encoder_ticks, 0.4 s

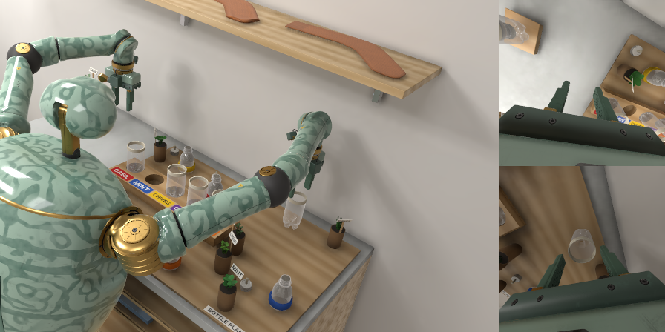R joints 124 29 -107 47 -113 119 -104, 663 -314 144, 0 0 -100, 98 -18 0, 66. L joints 143 45 -121 79 -102 114 -1, 573 342 182, 0 0 -100, 17 -98 0, 45. Torso joints 207. Base. Camera -441 -801 929, 73 44 -52, 59 -80 15
3458,2378,832,2584,760,3402,869,66,3674,2565,671,2944,884,3349,2036,45,207,0,0,2048

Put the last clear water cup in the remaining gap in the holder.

3411,2408,854,2642,761,3340,932,66,3673,2564,671,2943,884,3348,2037,42,207,0,0,2048
